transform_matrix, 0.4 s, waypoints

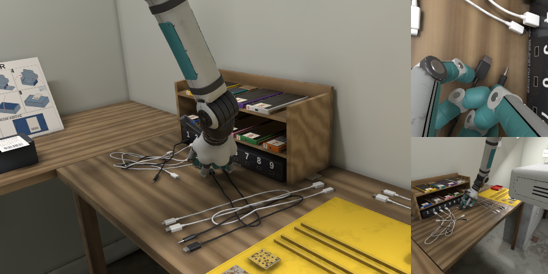R 630 52 23, 22 55 -81, 82 -55 -15, 21, tips 0 -22 143, -21 7 90, 13 18 147, 12 3 116, 10 -9 115. Base. Camera 159 -779 459, 45 82 -34, 86 -50 -7
matrix: 0.528 0.819 0.224 0.630 0.628 -0.555 0.545 0.052 0.571 -0.147 -0.808 0.023; gripper: 0.021; thumb: 0.000 -0.022 0.143; index: -0.021 0.007 0.090; middle: 0.013 0.018 0.147; ring: 0.012 0.003 0.116; little: 0.010 -0.009 0.115
base: 0.000 0.000 0.000

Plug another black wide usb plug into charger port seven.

matrix: 0.528 0.819 0.224 0.630 0.628 -0.555 0.546 0.053 0.571 -0.147 -0.807 0.023; gripper: 0.019; thumb: 0.000 -0.019 0.142; index: -0.020 0.007 0.093; ring: 0.011 -0.002 0.112; little: 0.013 -0.005 0.110
